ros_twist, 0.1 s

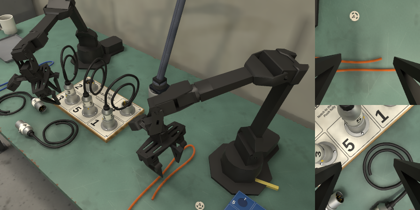R 397 -133 144, -28 14 -95, 51 86 -2, 66. L 315 368 158, -2 24 -97, 100 6 0, 66. Camera 633 660 794, -50 -53 -68, -73 68 1

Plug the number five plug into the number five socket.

finished: true
